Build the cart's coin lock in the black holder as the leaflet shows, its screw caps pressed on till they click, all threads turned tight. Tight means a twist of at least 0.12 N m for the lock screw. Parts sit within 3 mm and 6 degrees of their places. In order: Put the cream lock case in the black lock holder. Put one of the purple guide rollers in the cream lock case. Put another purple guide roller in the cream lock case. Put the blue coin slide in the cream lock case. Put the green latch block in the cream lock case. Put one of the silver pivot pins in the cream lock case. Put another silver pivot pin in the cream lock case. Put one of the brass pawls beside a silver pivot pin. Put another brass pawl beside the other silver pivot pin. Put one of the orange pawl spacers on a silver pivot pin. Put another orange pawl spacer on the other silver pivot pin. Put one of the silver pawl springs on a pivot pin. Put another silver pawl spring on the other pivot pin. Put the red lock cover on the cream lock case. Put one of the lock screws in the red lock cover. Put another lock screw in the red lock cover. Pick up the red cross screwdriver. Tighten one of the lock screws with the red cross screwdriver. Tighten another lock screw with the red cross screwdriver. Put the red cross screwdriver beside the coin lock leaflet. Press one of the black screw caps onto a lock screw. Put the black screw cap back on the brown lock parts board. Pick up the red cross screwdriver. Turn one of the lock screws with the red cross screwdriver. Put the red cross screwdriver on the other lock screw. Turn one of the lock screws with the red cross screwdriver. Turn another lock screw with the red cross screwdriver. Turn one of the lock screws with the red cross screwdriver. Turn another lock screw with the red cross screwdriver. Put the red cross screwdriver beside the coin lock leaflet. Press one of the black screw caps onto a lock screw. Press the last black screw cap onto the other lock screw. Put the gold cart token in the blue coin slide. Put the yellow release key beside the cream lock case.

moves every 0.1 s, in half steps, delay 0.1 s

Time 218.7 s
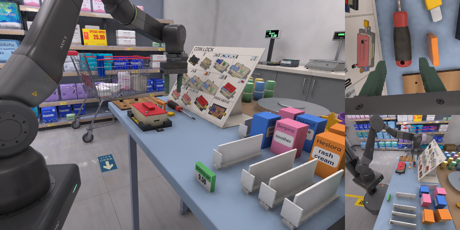C519 R500551461500600500414500449048e440457400

hold
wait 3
R497496497
hold
hold
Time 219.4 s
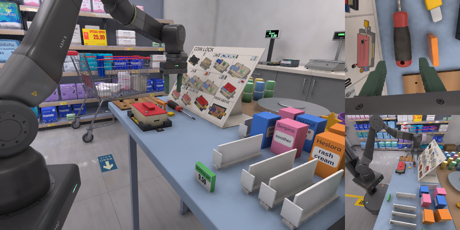C519 R499551461500600500414500449048e440456399

hold
R498518499500502500500
R496538499
R496560499500502500500
R499568498
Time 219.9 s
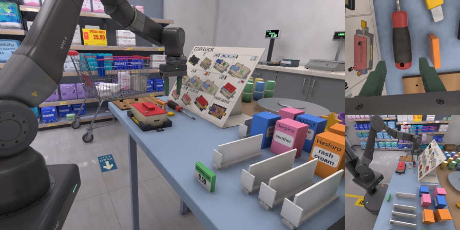C519 R499557461500600500413500450048e441458402

R499560498
R499538498
R499518498
hold
